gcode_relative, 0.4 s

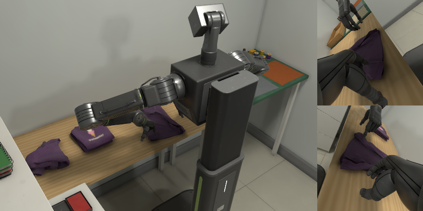R 263 -113 56, 2 5 -100, 45 89 5, 32, tips 13 18 104, 17 62 105, 4 63 105, -10 63 102, -24 65 91. L 260 140 38, 0 3 -100, -22 97 3, 59, tips 13 11 103, 13 -86 105, 5 -37 63, -8 -34 56, -18 -32 50. Base. Camera -800 892 1181, 64 -49 -59, -59 -81 3

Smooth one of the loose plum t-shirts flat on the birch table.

T1 G91 G1 X-19.5 Y27.1 Z-6.0 A6.8 B-3.1 C6.5 S25.5
T1 M100 (thumb) -0.5 -3.2 1.4
T1 M100 (index) 0.0 0.3 1.5
T1 M100 (middle) 0.0 -1.0 0.8
T1 M100 (ring) 0.0 -3.6 0.0
T1 M100 (little) -0.1 -2.9 0.0
T2 G91 G1 X-6.3 Y5.0 Z3.7 A3.8 B0.9 C-6.0 S59.0
